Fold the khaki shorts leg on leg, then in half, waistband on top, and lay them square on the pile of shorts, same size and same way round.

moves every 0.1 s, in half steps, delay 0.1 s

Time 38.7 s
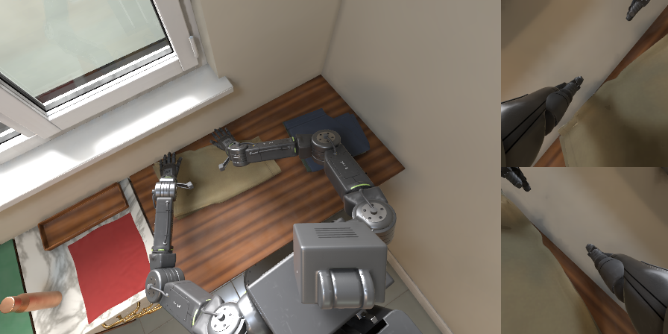C568 R458747373490598515446482582024t547587562i522618584m504629586r485621582l466603572e552698348 L409749347495598517526518405024t547413562i522380582m504371586r485378582l467396571e421713242

R536490498 L514486485
hold
hold
hold
hold
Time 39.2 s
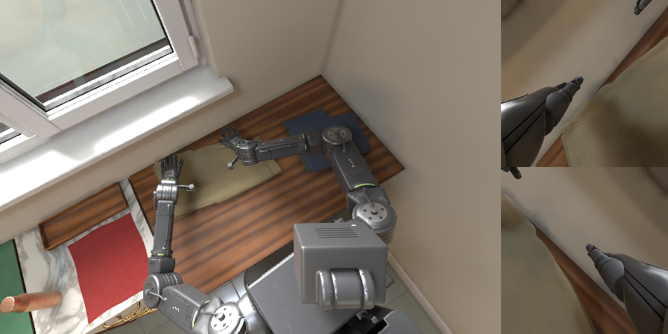C568 R465745373490598515446482582024t547587562i522618584m504629586r485621582l466603572e559697350 L411746344495598517526518405024t547413562i522380582m504371586r485378582l467396571e420713239

Lt496499501l500499499
Lt504504503i499504504m500502502
Lt517523515i498511511m500511509r501505505l500501500
Lt515549530i496523518m500522515r502511510l503505506
Lt490570538i497524517m500529514r503520515l506510510
Lt454572528i498516510m500524510r503520513l508511510
Lt456549513i499510505m500517505l507511509
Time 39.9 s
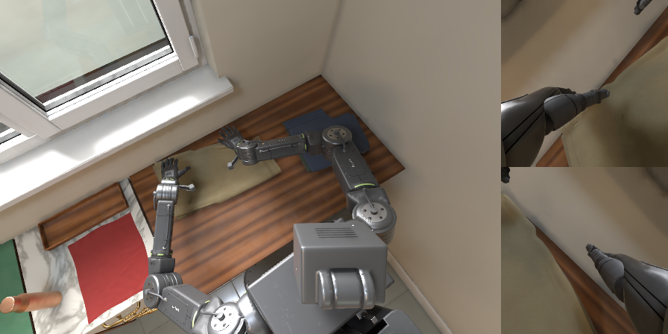C568 R465745373490598515446482582024t547587562i522618584m504629586r485621582l466603572e559697350 L411746344495598517526518405047t561457592i519400599m504393601r487390592l470401577e420713239

Lt473530499r502512505l504507506
Lt490514497r501508503l501503503
Ri500499500 Lt493507498l501501501
Rt509493504i500496504m500498502
Rt519472517i498488510m500490509r501496505l501499501 Lt497500500
